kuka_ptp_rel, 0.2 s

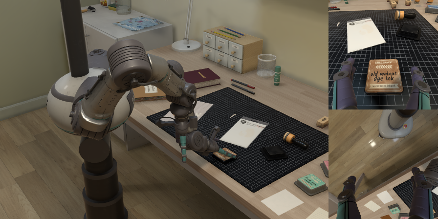R joints 156 28 24 131 -49 -47 -39, 254 -163 967, 0 0 -100, 0 100 0, 83, tips 0 -50 96, 8 49 97, -8 49 97. L joints 96 -24 18 78 67 63 57, 423 70 800, 73 44 -53, 47 -88 -10, 83, tips 0 50 96, 8 -49 96, -8 -49 96. Torso joints 306. Camera 154 -1154 1627, 5 88 -47, 100 -7 -4

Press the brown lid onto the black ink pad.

L: PTP_REL {A1 -0.01, A2 -0.01, A3 -0.05, A4 -0.02, A5 0.02, A6 -0.05, A7 0.01}
